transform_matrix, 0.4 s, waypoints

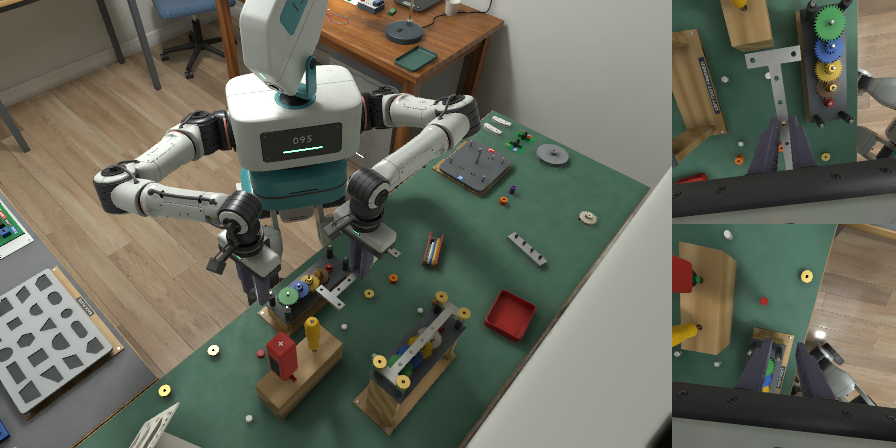R 483 -172 138, 1 -1 -100, -80 -60 0, 38. L 479 63 143, 0 -1 -100, -84 -54 0, 16. Base. Camera 1072 -152 1029, -63 17 -76, 24 97 2
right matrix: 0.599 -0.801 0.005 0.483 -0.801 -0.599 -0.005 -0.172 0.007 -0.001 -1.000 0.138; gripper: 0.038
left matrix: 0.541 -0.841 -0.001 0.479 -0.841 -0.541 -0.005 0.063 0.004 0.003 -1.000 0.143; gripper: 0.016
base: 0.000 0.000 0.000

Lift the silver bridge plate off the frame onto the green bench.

right matrix: 0.579 -0.815 -0.002 0.446 -0.815 -0.579 -0.003 -0.082 0.001 0.004 -1.000 0.143
left matrix: 0.542 -0.841 0.001 0.509 -0.841 -0.542 0.001 0.136 0.000 -0.001 -1.000 0.113; gripper: 0.000
